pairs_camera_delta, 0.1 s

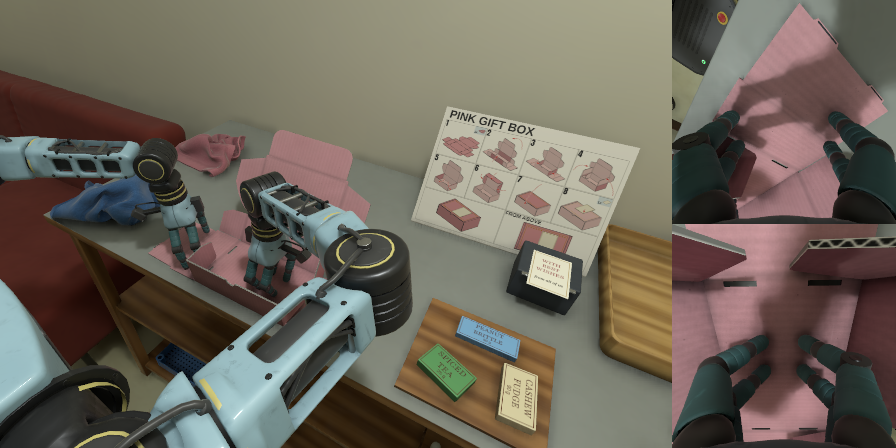R -133 119 790, -5 77 63, -48 54 -69, 29, tips 19 -23 131, 19 22 131, -19 22 131, -19 -23 131. L -318 48 853, 10 76 64, -19 -62 76, 92, tips 18 54 131, 19 -54 131, -19 -53 131, -19 54 131. Base. Camera 614, 5 -78 -63

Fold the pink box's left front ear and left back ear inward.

R: position x=+0 y=+7 z=+5 rotation rx=-0.1 ry=-0.2 rz=+0.1 grip=+2 thumb thumb_x=+0 thumb_y=+0 thumb_z=-1 index index_x=+0 index_y=+2 index_z=+1 middle middle_x=+0 middle_y=+3 middle_z=+1 ring ring_x=+0 ring_y=+0 ring_z=+1 | L: position x=+3 y=-10 z=+11 rotation rx=+0.3 ry=+4.0 rz=+3.1 grip=+1 thumb thumb_x=+0 thumb_y=+1 thumb_z=+0 index index_x=+0 index_y=+0 index_z=+0 middle middle_x=+0 middle_y=-1 middle_z=+0 ring ring_x=+0 ring_y=+0 ring_z=+0 | base forward=+0 left=+0 turn_left=+0.0
